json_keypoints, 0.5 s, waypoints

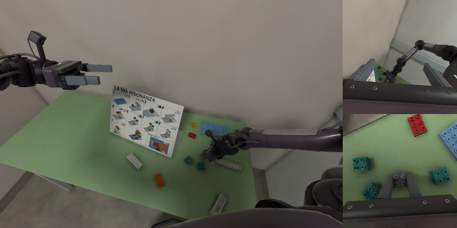R 429 -300 23, 34 19 -92, 50 -87 0, 30. L 536 69 517, -21 -98 -7, -94 18 30, 110. Base. Head -16 48. Camera 132 -22 751, 64 -18 -75, -28 -96 0
{"right": {"points": [387.7, -322.6, 133.9, 416.2, -277.7, 23.4, 441.2, -321.4, 23.5]}, "left": {"points": [561.4, 186.0, 525.5, 475.4, 80.6, 536.3, 597.3, 57.3, 497.7]}, "base": [0.0, 0.0, 0.000], "head": [-0.279, 0.839]}

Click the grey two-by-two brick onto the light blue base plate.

{"right": {"points": [434.1, -335.2, 169.7, 478.7, -316.4, 59.4, 482.5, -336.1, 59.5]}, "left": {"points": [561.0, 186.1, 525.6, 475.0, 80.7, 536.4, 597.0, 57.4, 498.0]}}
